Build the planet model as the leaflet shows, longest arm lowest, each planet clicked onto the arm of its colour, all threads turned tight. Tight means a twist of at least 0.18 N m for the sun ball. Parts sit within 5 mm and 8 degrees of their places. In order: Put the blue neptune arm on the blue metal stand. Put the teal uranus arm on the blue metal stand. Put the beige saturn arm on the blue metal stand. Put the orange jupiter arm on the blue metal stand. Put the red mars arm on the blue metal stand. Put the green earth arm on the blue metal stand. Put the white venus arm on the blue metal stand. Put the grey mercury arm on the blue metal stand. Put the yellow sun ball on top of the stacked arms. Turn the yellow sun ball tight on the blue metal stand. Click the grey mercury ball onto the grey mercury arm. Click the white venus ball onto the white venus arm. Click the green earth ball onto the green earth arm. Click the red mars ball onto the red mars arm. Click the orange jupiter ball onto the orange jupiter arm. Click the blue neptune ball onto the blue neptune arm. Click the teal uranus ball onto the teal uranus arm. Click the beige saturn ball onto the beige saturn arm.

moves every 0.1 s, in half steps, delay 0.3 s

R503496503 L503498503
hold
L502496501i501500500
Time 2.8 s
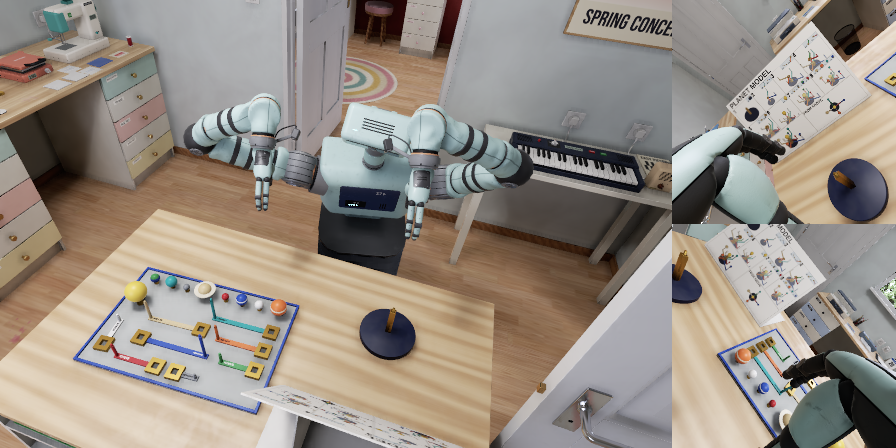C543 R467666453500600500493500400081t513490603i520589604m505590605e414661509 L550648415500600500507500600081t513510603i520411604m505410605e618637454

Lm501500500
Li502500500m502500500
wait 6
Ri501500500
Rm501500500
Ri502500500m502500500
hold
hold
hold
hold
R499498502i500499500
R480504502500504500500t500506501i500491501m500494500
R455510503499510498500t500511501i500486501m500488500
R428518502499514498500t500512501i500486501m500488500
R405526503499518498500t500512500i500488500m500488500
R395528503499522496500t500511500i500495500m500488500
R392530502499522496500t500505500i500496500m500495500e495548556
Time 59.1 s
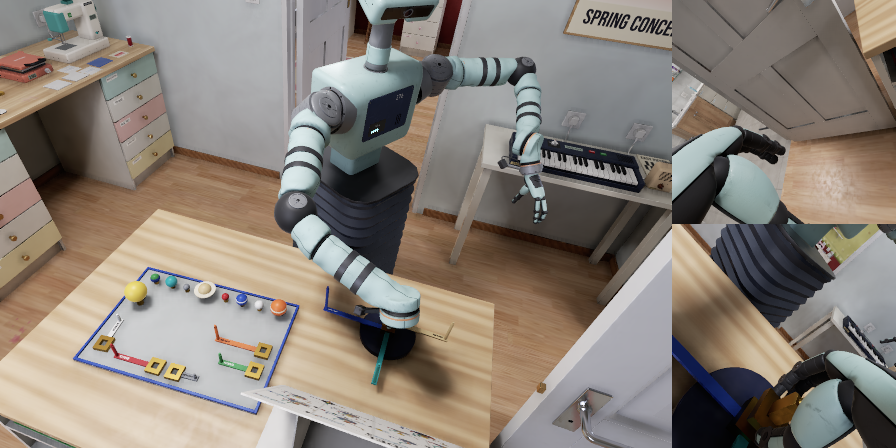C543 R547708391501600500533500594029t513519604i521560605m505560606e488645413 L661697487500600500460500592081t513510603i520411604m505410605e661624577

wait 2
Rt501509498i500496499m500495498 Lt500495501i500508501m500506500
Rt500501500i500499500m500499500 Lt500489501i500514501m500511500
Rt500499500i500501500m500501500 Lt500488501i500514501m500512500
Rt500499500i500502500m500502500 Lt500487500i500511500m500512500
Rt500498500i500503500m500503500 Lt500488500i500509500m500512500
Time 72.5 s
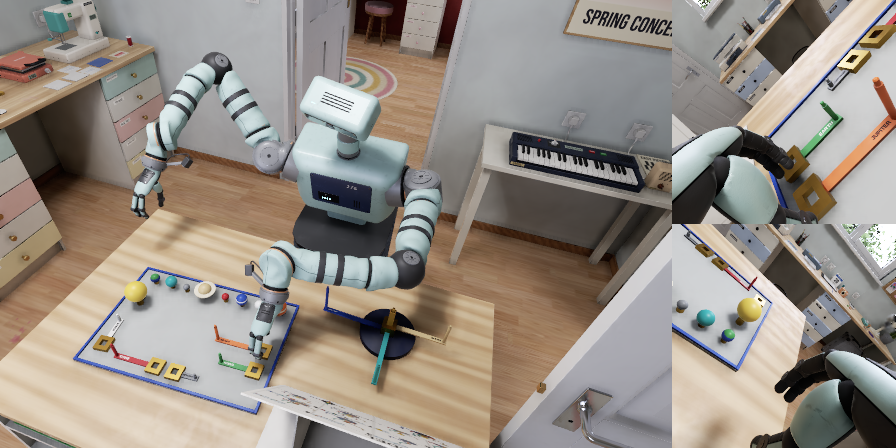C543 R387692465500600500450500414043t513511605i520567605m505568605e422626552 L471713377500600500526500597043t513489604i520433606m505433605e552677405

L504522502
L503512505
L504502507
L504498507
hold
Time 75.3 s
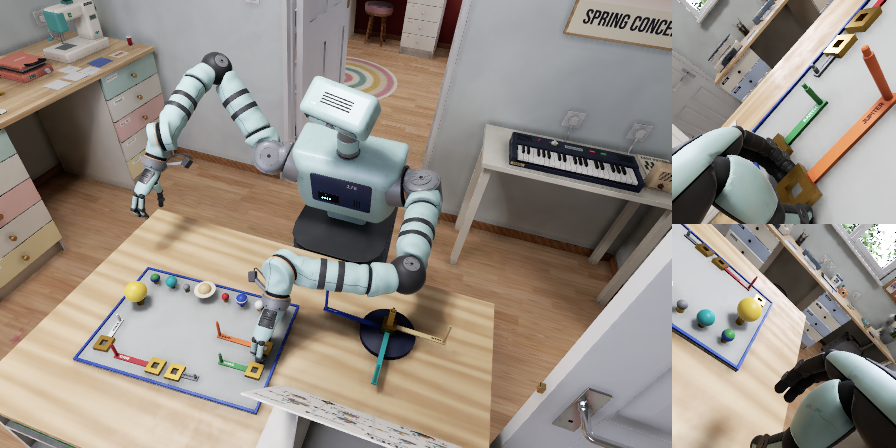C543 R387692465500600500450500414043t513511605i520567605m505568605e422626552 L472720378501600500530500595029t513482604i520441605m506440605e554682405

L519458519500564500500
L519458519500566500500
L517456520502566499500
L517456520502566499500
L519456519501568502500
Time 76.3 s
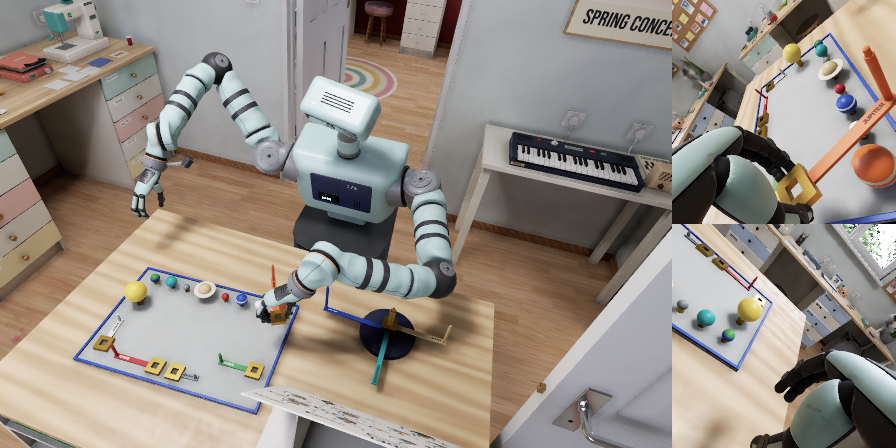C543 R387692465500600500450500414043t513511605i520567605m505568605e422626552 L480701387500600500599500513029t513482604i520441605m506440605e571681402

L516458519502564499500
L515464517502556499500
L514470515502546499500
L509478511500532500500
L507484508500518500500
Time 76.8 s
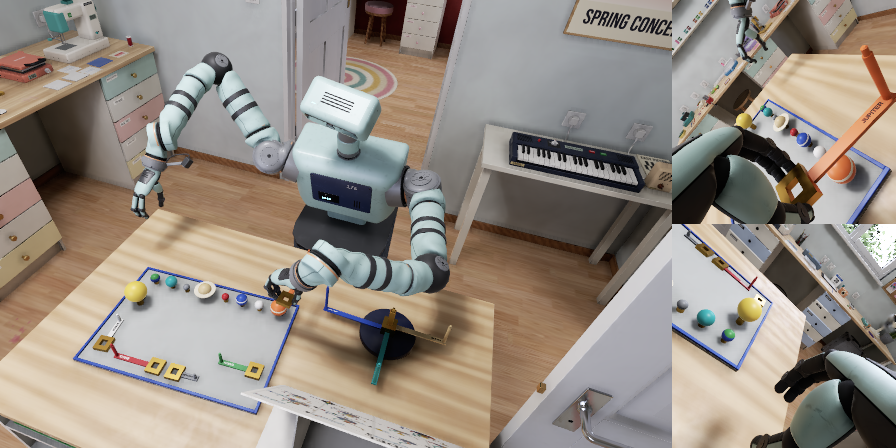C543 R387692465500600500450500414043t513511605i520567605m505568605e422626552 L484690392500600500589500454029t514482604i520441605m506441605e565677402

L505490504500508500500
hold
hold
B500500501
B499502509
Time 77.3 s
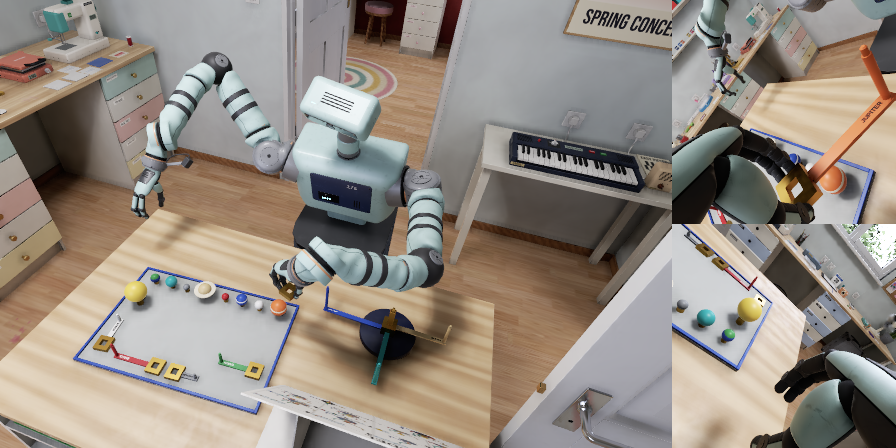C543 R387692465500600500450500414043t513511605i520567605m505568605e422626552 L485686394500600500577500436029t514482604i520441605m506441605e561673403

B497506524
B494509541
B492512553
B491514561
B490515565
B491514563
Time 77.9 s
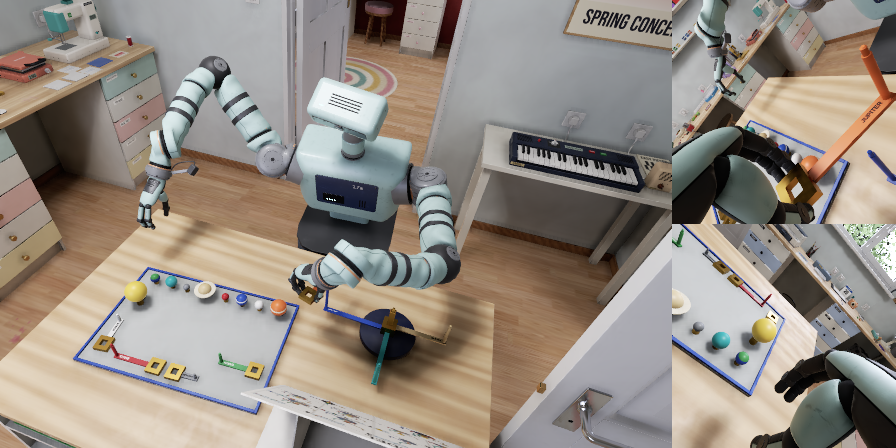C543 R396693453500600500458500409043t513511605i520567605m505568605e423626545 L500686391500600500582500443029t514482604i520441605m506441605e573673406

B492512555
B494510543
B496507528
B498503512
hold
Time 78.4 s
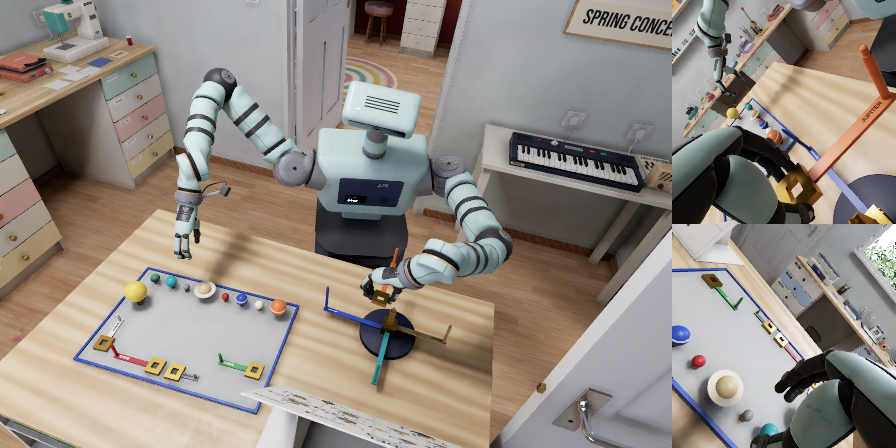C543 R426692426500600500481500402043t513511605i520567605m505568605e431626520 L542686391500600500593500464029t514482604i520441605m506441605e611673425

hold
hold
hold
hold
hold
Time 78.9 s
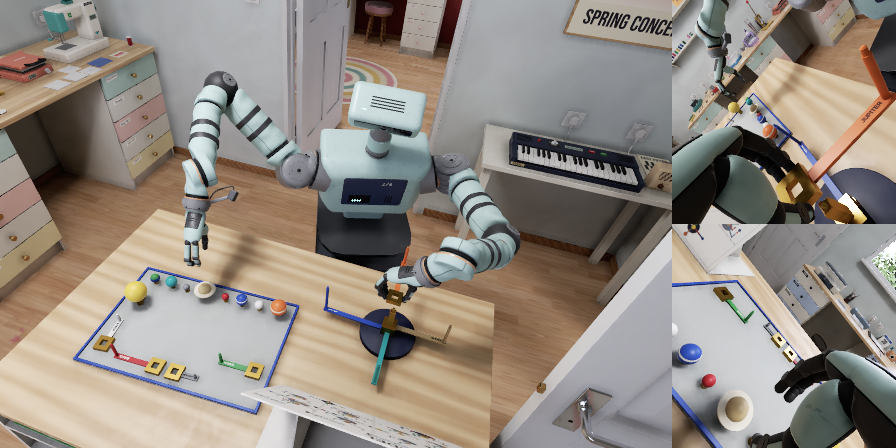C543 R428693424500600500483500402043t513511605i520567605m505568605e432626518 L545686391500600500594500466029t514482604i520441605m506441605e614673427

hold
L500498502
L504506501
L506514501
L506516499
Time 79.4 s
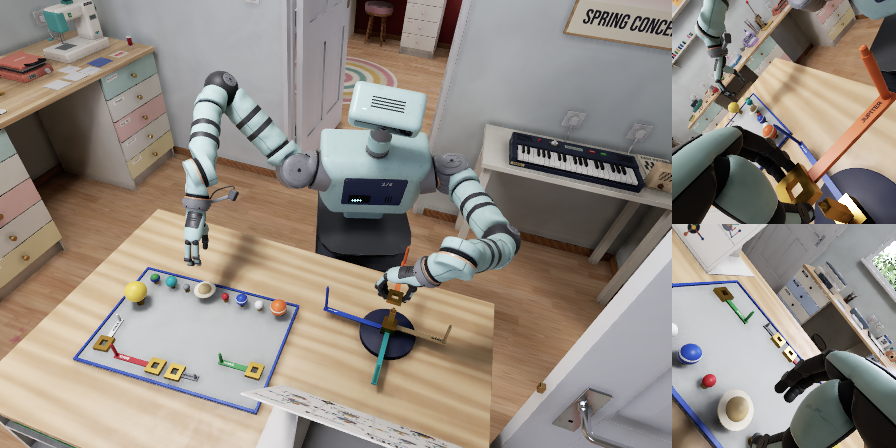C543 R428692424500600500483500402043t513511605i520567605m505568605e432626518 L545686391500600500594500466029t514482604i520441605m506441605e613673427

L506514499
L504506501
hold
hold
hold
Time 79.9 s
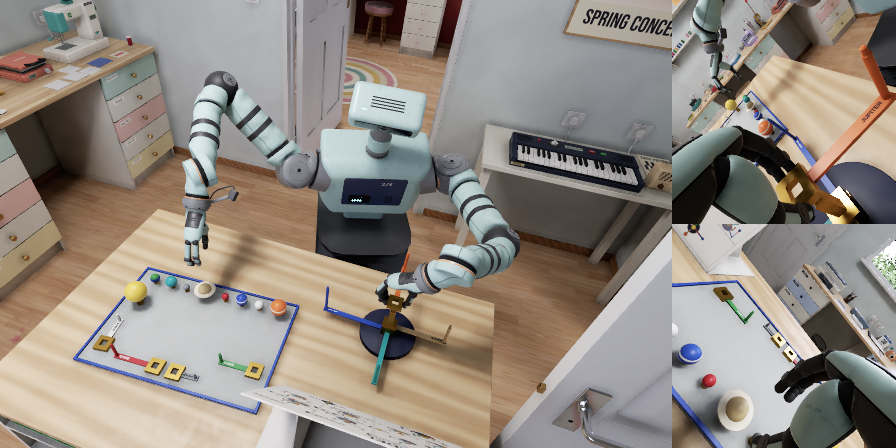C543 R428692424500600500483500402043t513511605i520567605m505568605e432626518 L546691391500600500594500466029t514482604i520441605m506441605e614676427

L503508504502502502500
L502520502504502501500
L502522502504502501500
L502518502
L503514504
L503512504
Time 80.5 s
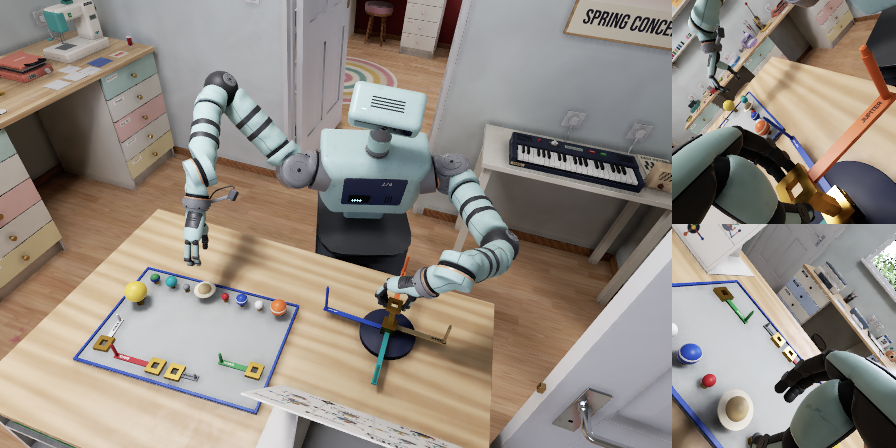C543 R428692424500600500483500402043t513511605i520567605m505568605e432626518 L546694391500600502594501465029t514482604i520441605m506441605e614677427

L502510502
L502508502
L503504504
hold
hold
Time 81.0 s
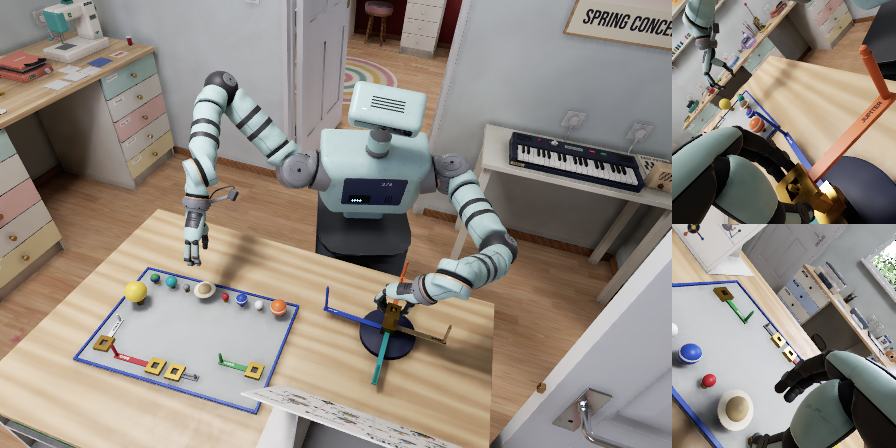C543 R428692424500600500483500402043t513511605i520567605m505568605e432626518 L546698391499600503594502465029t514482604i520441605m506441605e615681427

L502510502
L502524502
L502530502
L502530502
L503528504
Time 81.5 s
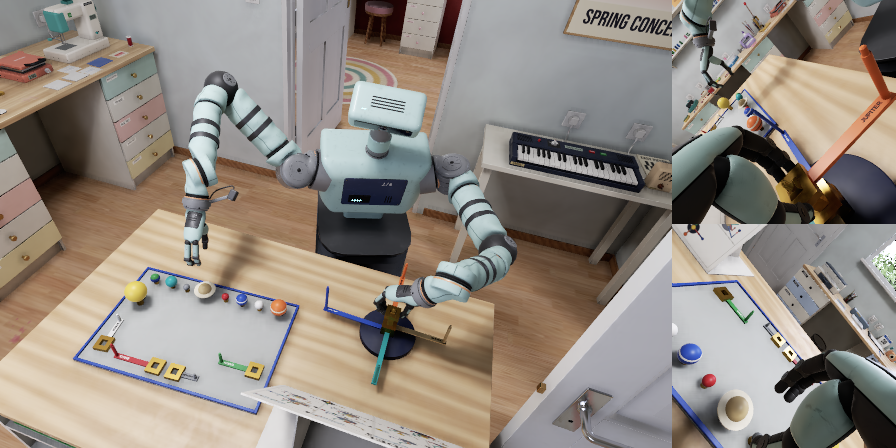C543 R428692425500600500483500402043t513511605i520567605m505568605e432626518 L546701391499600503594501465029t514482604i520441605m506441605e615682427

L503522504
L503512504
hold
hold
Lt501485496i499508498m499506498
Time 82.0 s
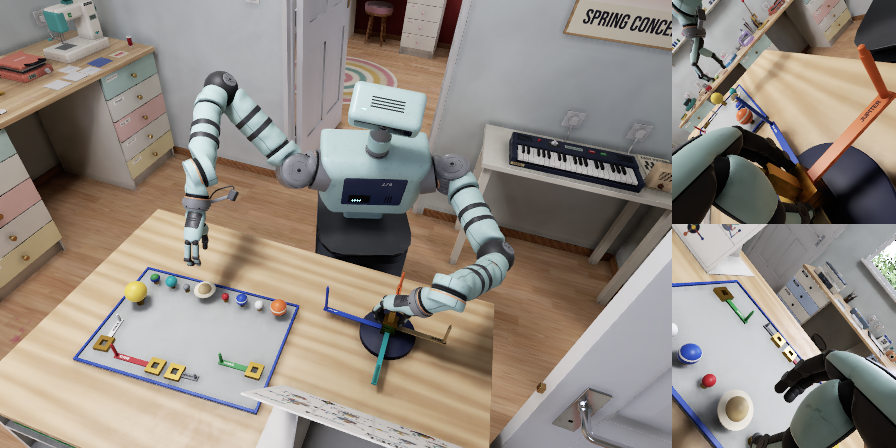C543 R428692424500600500483500402043t513511605i520567605m505568605e432626518 L546709391499600503594502465029t514482604i520441605m506441605e616688428

Lt500495499i500503499m500502499
Lt500501500i500499500m500499500
Lt500501500i500499500
L500498502t500502500i500498500m500498500
Lt500502500i500498500m500498500
Lt500505500i500494500m500494500
hold
Lt499503500
hold
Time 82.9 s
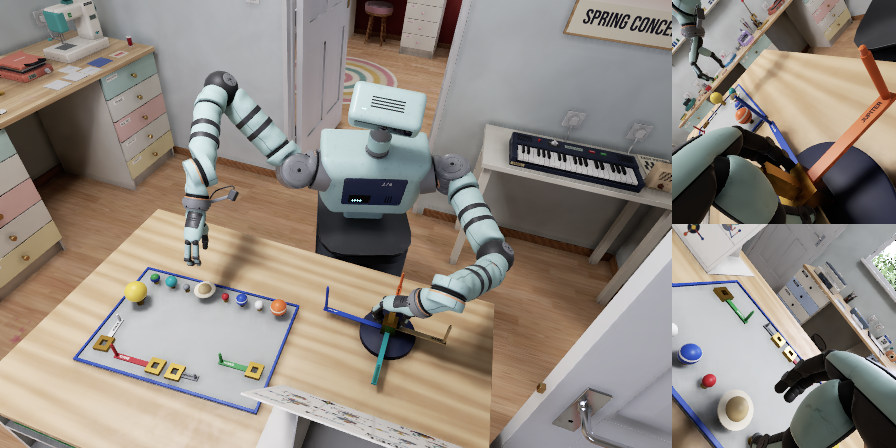C543 R428692424500600500483500402043t513511605i520567605m505568605e432626518 L546709391499600503594502465035t514485604i521438605m506438605e616688428

R502498500 L503492504
R496504478e474518472 L502474502
R489512453500502500500e452536450 L502454502
R479524423e442548421 L500434502
R475532399498504500500e440564399 L500420502
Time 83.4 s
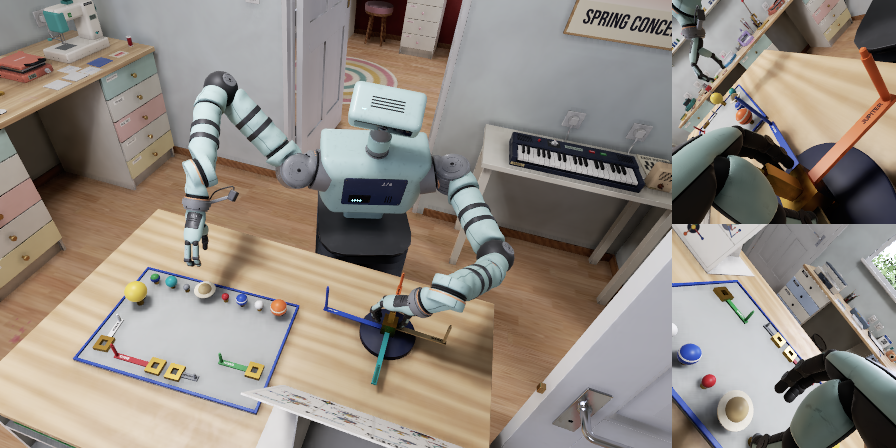C543 R428693424500600500483500402043t513511605i520567605m505568605e431626518 L546708391499600503594502465043t513489604i521433605m506433605e616688428

R473534389498506500500e439592392 L502430502
R474534387 L502448502
R472534387496504503500 L503472504
R471534389496506503500 L503490504
R473534391496506503500
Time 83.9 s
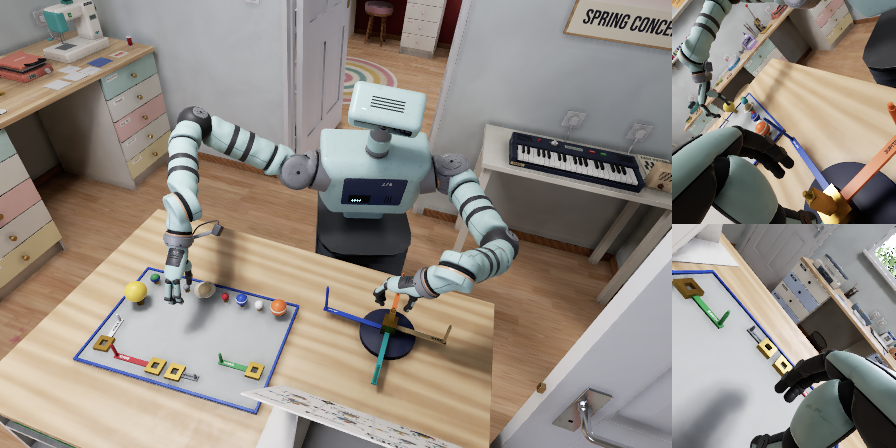C543 R422701398501600501480502402043t513511605i520567605m505568605e417642497 L546691391499600502594501465043t513489604i521433605m506433605e614677427

R478532396496504503500
R487524419496504503500
R492514449
R496504476
hold
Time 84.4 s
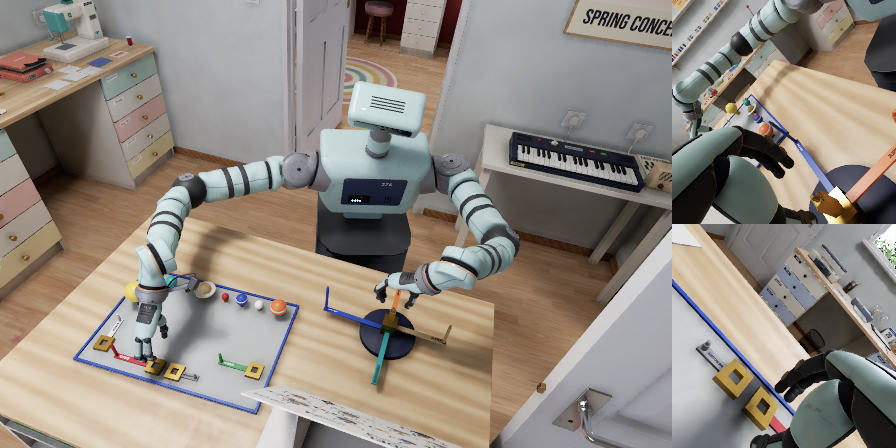C543 R414711369501600501476501403043t513511605i520567605m505568605e414675467 L546689390499600503594501465043t513489604i521433605m506433605e614675427

hold
hold
hold
hold
R500496512500502500500
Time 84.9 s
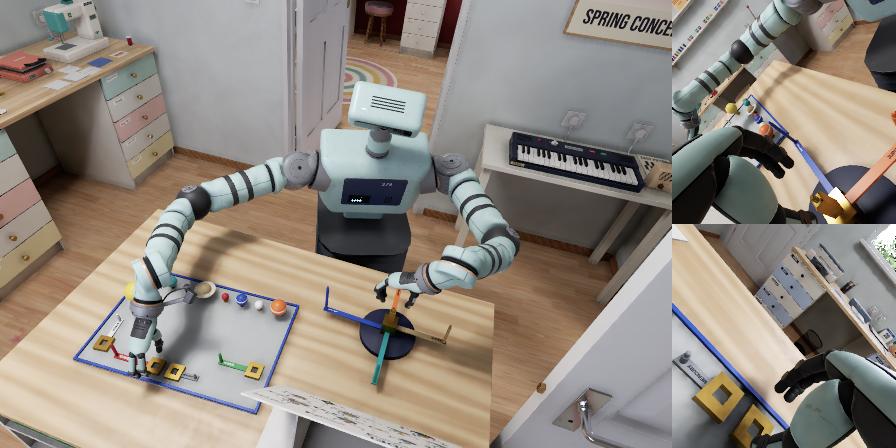C543 R413713364500600500475500403043t513511605i520567605m505568605e418680460 L546689391499600503594501465043t513489604i521433605m506433605e614675427

R500498520500504500500
R499512516
R500524508
R502528502
R502524502
R503512506
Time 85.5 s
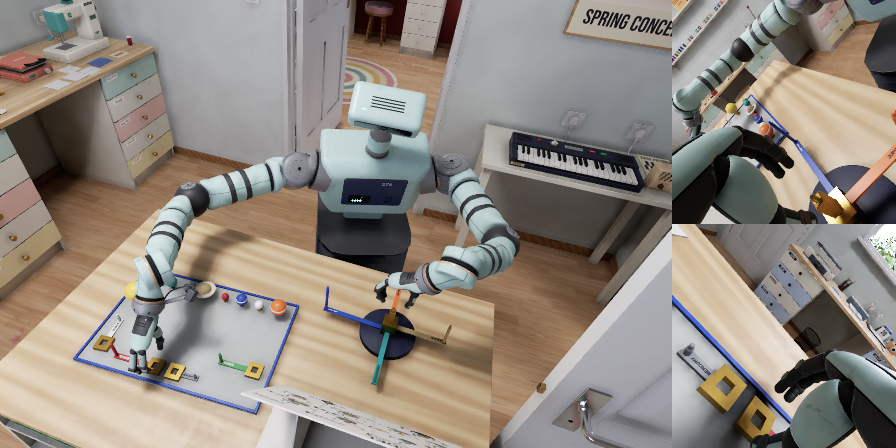C543 R413714366500600500473500404043t513511605i520567605m505568605e417679463 L546689391499600503594502465043t513489604i521433605m506433605e614675427

R504500509
Re501498496
hold
R502500502
R502502502
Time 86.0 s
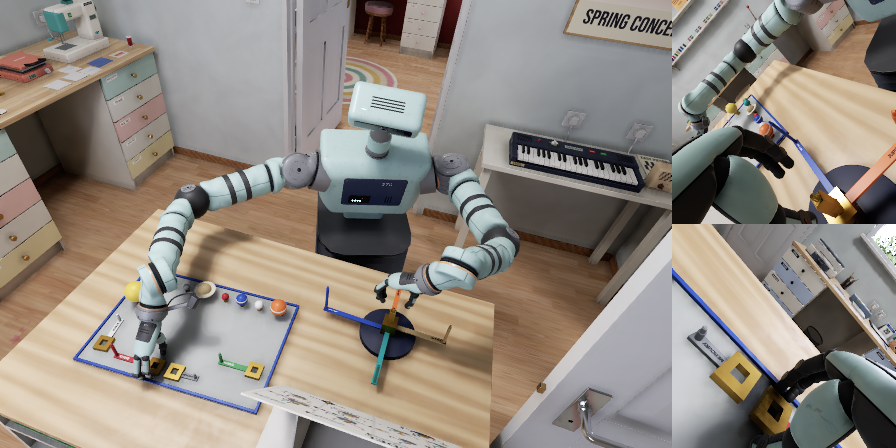C543 R413720367500600500474500404043t513511605i520567605m505568605e416681464 L546689391499600503594502465043t513489604i521433605m506433605e614675427

hold
R503496504
L503496504
hold
Rt500503500i500497500m500498500
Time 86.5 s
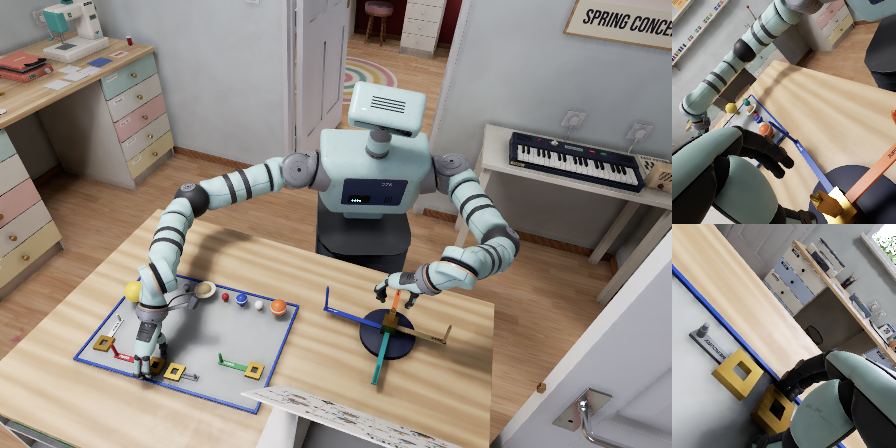C543 R413721367500600500474500404043t513511605i520567605m505568605e416681464 L546689391499600503594502465043t513489604i521433605m506433605e614675427

Rt500505500i500495500m500495500
Rt500505500
Rt500505500i500495500m500496500
Rt500504500i500495500m500496500
Rt500504500i500495500m500496500
Rt500499500i501500500m500496500
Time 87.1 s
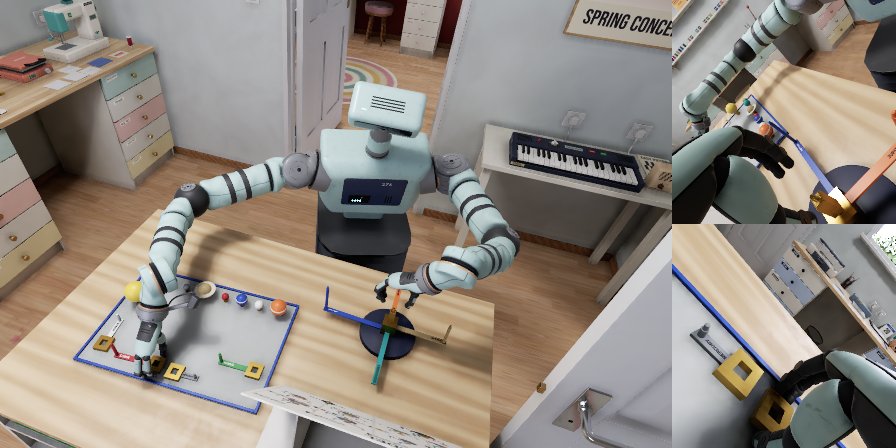C543 R413721367500600500474500404035t513515605i520563605m505564605e416681464 L546689391499600503594502465043t513489604i521433605m506433605e614675427

Rt500504499i500498500m500499500
Rt501512498i499495499m500497499
Rt501520495i499491498m500494498
Rt501520495i499491498m500492497
Rt501520494i499489497m500490497
Rt502519495
hold
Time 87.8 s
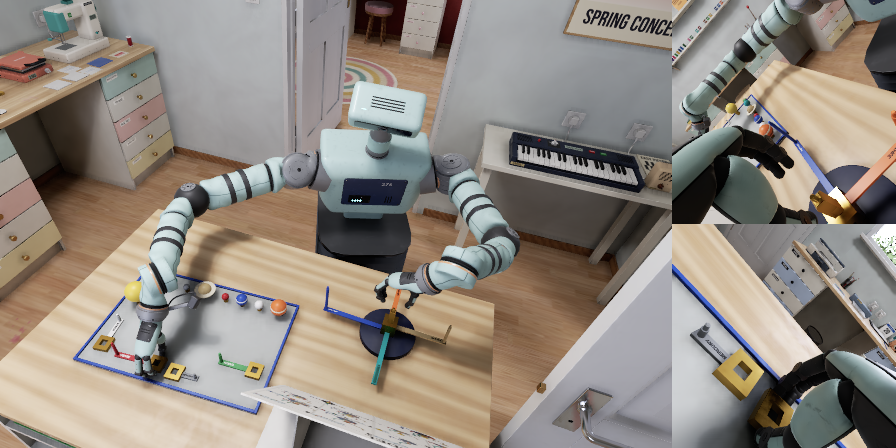C543 R413721367500600500474500404029t513519604i520560605m505561605e416681464 L546689391499600503594502465043t513489604i521433605m506433605e614675427

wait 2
R503468504 L513498506500492500500
R511442504 L527500511500482500500
R547436511500502500500 L544502518498470500500
R581440517 L557504524498460500500
R604452521 L572504527500448500500
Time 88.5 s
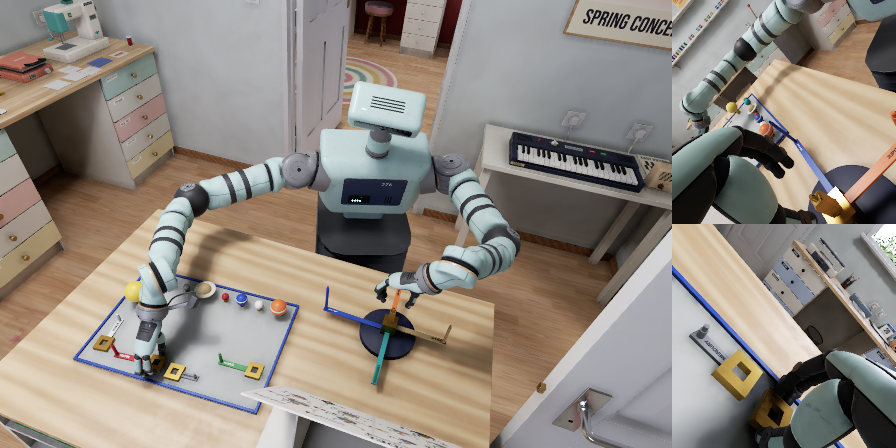C543 R413719367500600500473500404029t513519604i520559605m506560605e416680464 L547690391500600503594501467043t513489604i521433605m506433605e615675427

R616464523 L581506529500440500500
R623470524500502500500 L585508531500438500500
R625474523 L585508531502438500500
R625474523502502498500 L585508531502438500500
R625474523 L583508531500438500500e573490576
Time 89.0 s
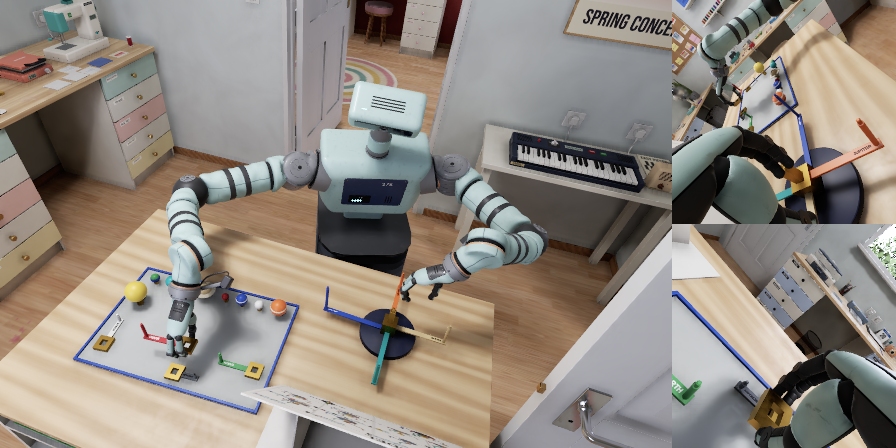C543 R435706371500600500473500404029t513519604i520559605m506560605e416674463 L563691397499600500600501509043t513489604i521433605m506433605e639679436

R627474525 L583508531500438500500e564480579
R625474525500502500500 L583508531502438498500
R623472524 L583506531502438498500
R623474524 L581506529500440500500
R623474524500502500500 L568506526500450500500
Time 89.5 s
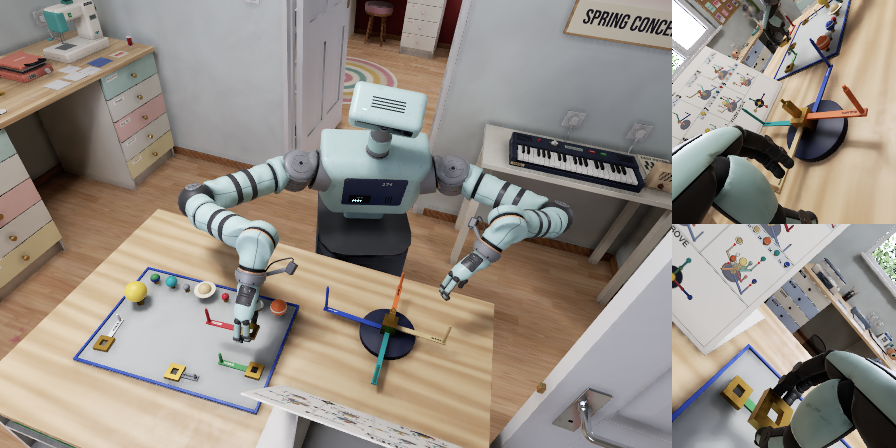C543 R468699377500600500471500404029t513519604i520559605m506560605e424673452 L587695405499600499577501564043t513489604i521433605m506433605e663675458

R623474524 L555504520502460498500
R623474524 L537502513502472498500
R621474524502502498500 L522500510502482500500
R621474524 L509498506500492500500
R619474524e607464472
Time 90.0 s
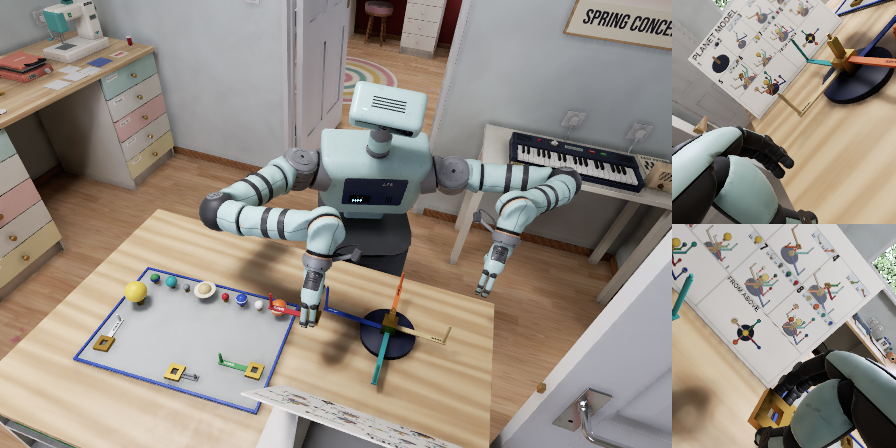C543 R503693383499600500469499405029t513519604i520559605m506560605e443665435 L607697412500600499535501594043t513489604i521433605m506433605e672663480

R614480523498502500500e606474480
R604488523e599482487
R570506517500500498500 L498496502
R534520508
R509514502
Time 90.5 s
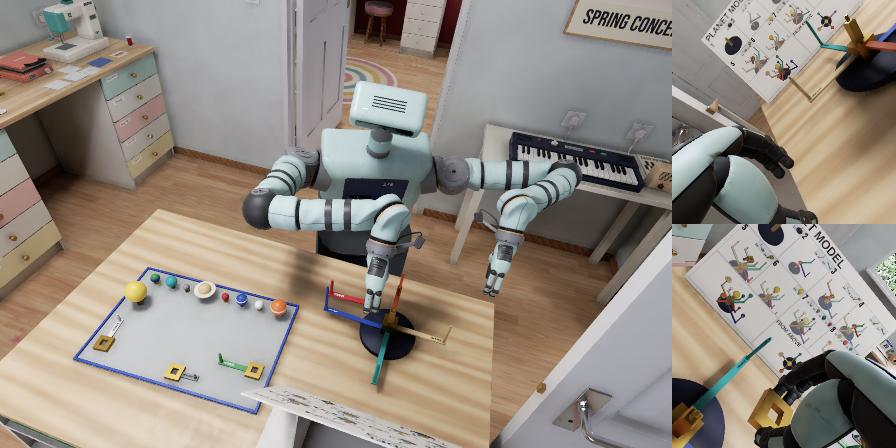C543 R536687389499600500467500406029t513519604i520559605m506560605e471653426 L610697412500600500527500596043t513489604i521433605m506433605e673660484

R498504502
hold
hold
hold
hold
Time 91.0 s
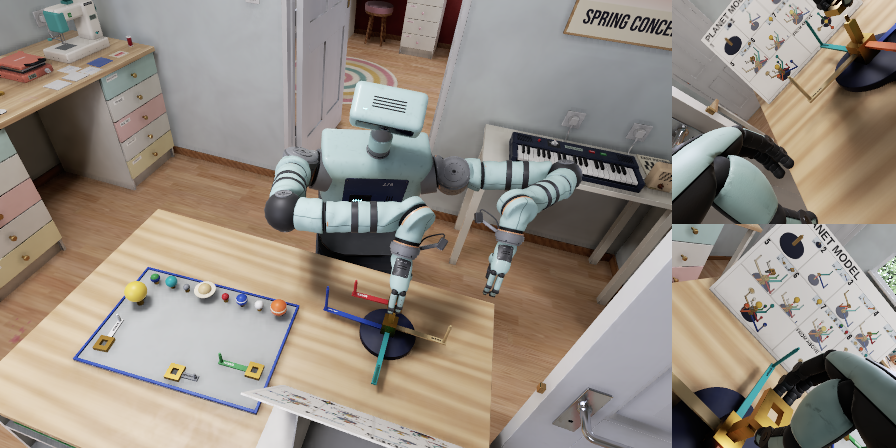C543 R547690391500600500467500406029t513519604i520559605m506560605e481654425 L610697412500600500527500596043t513489604i521433605m506433605e673660483

R494498503
R493496503 L496496503
R494496501
hold
hold
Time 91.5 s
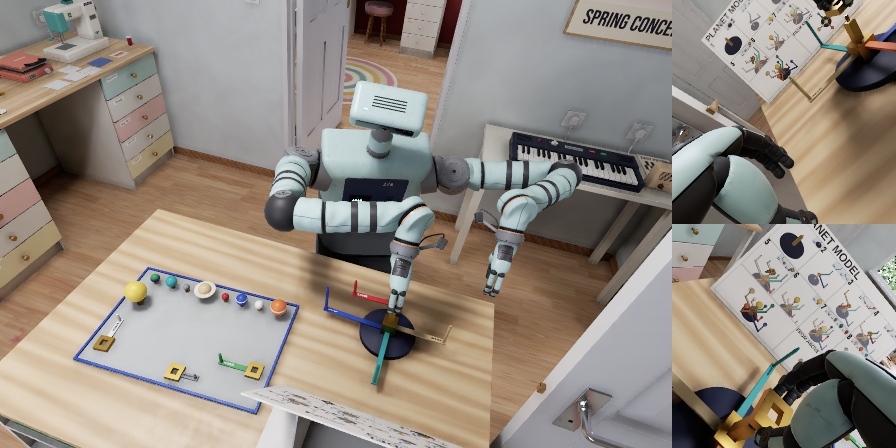C543 R546691391500600500467500406029t513519604i520559605m506560605e480654425 L610697412500600500527500596043t513489604i521433605m506433605e673660484

R501506506500504500500
R503516507500510502500
R503520506
R501518504
R498514502
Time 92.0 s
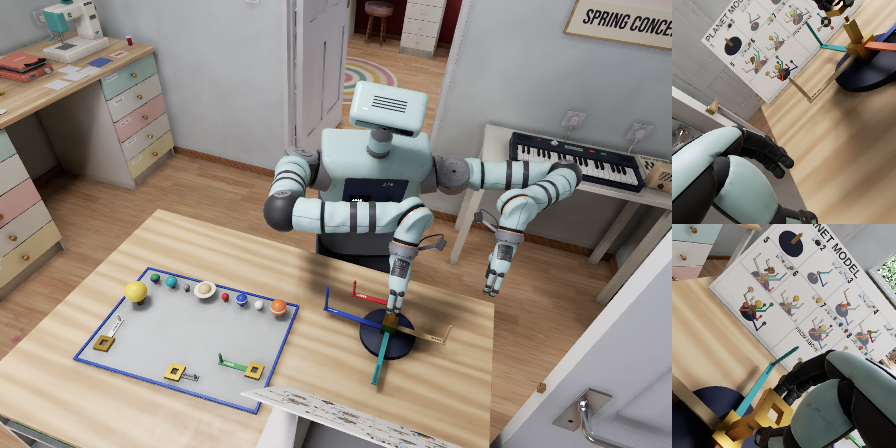C543 R546691391500600500466500406029t513519604i520559605m506560605e480654425 L610697413500600500527500596043t513489604i521433605m506433605e673660483

R496512503
R496512503
R498510502
hold
hold
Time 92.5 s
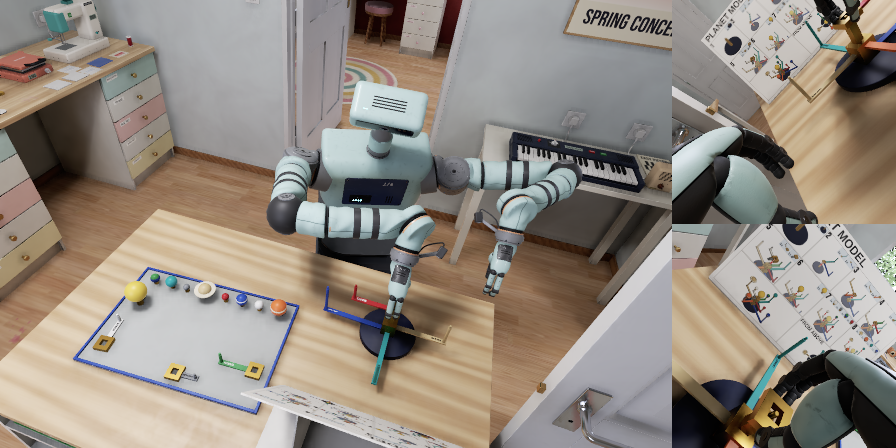C543 R547697391499600500463500407029t513519604i520559605m506560605e482656425 L610697412500600500527500596043t513489604i521433605m506433605e673660483

hold
hold
hold
R499496504
Rt503520495i499491498m499490497
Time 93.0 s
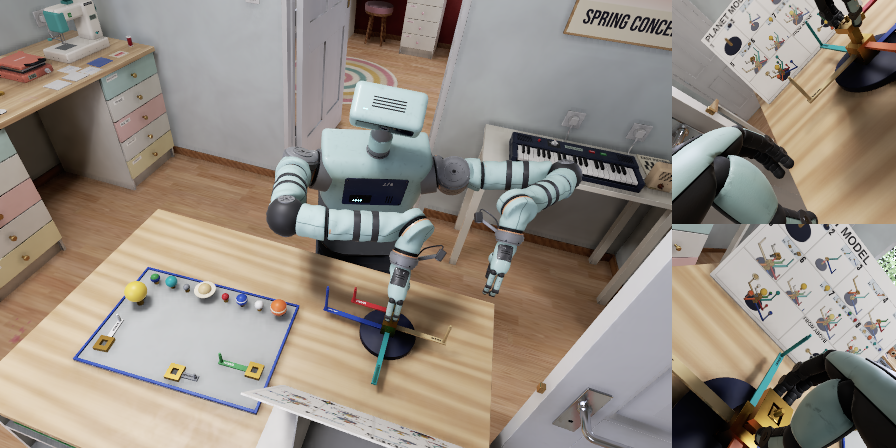C543 R547699391499600500463500407029t513519604i520559605m506560605e482657424 L610697412500600500527500596043t513489604i521433605m506433605e673660483

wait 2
R499512504
R499528504e503530493
R499534504e499538492
R499530504
R499516504 L498496502
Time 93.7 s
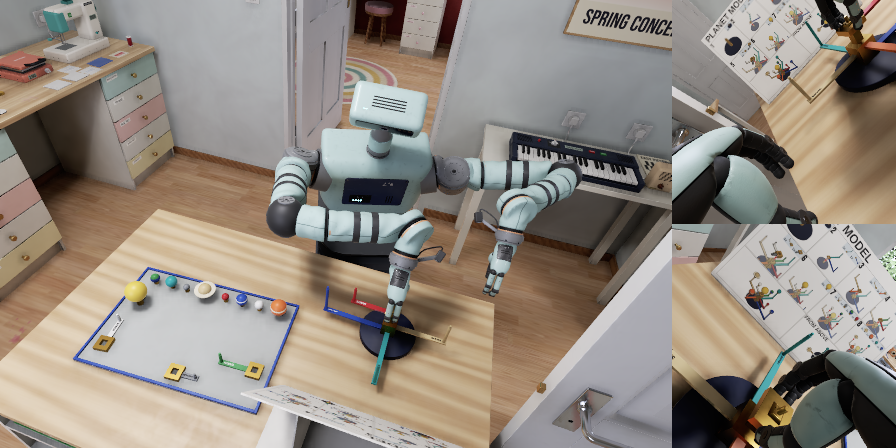C543 R547701391499600500463500407029t513519605i520560605m505561605e482657424 L610697413500600500527500596043t513489604i521433605m506433605e673660484

R499502504
hold
hold
Rt501509498i500494499m500494498
Rt500499500i500499500m500499500
Ri500501500m500501500
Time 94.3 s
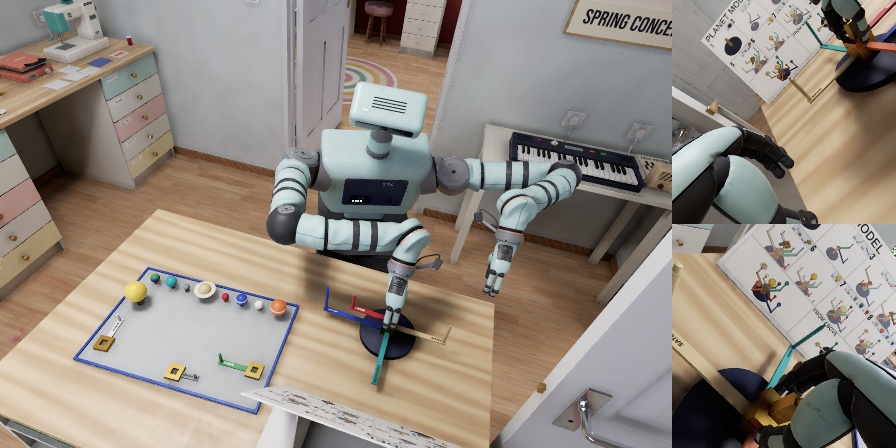C543 R547706391499600500463500407029t513520605i520560605m505561605e482662423 L609697412500600500527500596043t513489604i521433605m506433605e673661483

Rt500499500i500502500m500501500
Rt500498500i500502500m500502500
Rt500497500i500502500m500502500
Rt500493500i499506500m500506500
Rt500495500i499504500
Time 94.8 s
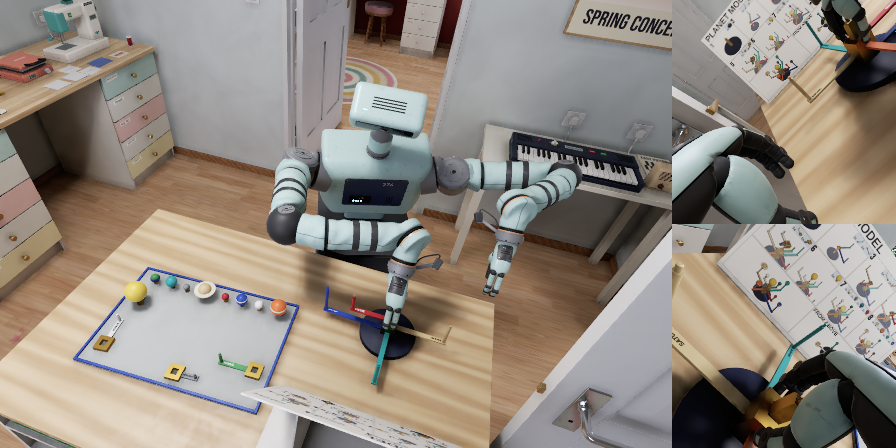C543 R547707391499600500463500407033t513518605i521563606m505563606e482663423 L610697412500600500527500596043t513489604i521433605m506433605e673661483

Rm500502500
hold
R492486500
R483468497
R455462488
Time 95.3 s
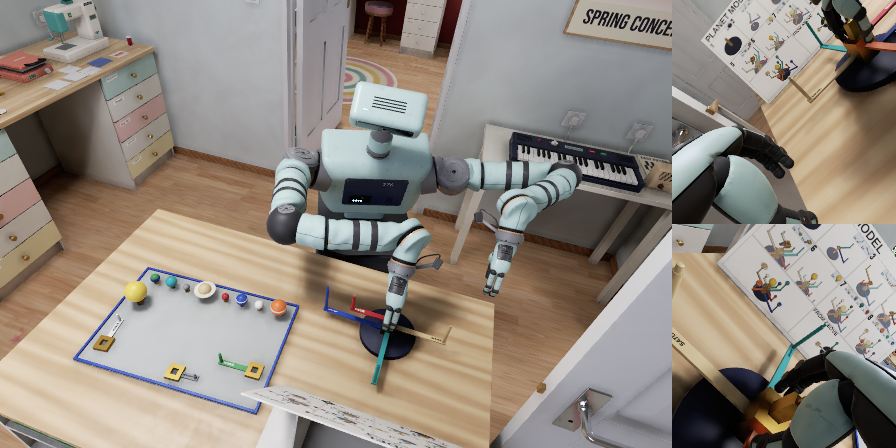C543 R547707391499600500463500407043t513512605i520568606m505569606e482663423 L610697412500600500527500596043t513489604i521433605m506433605e672661483

R416472473500496500500
R387482464500494498500e401530513
R379486462e402540519
R378486460500496500500e408532528
R381486462500494502500e415528532
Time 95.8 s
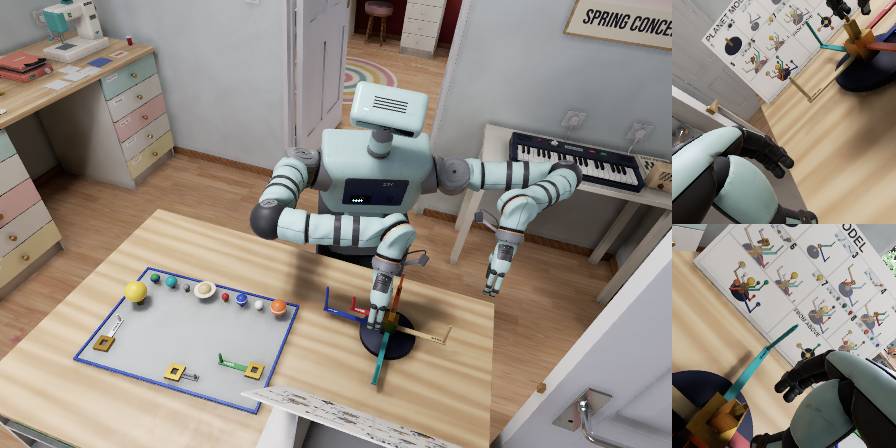C543 R534700387499600500465500406043t513512605i520568606m505568606e472660425 L610697413500600500527500596043t513489604i521433605m506433605e672661483

R383486463500494500500
R383486461500496500500
R380484460498496500500
R381486462498494500500
R383492465
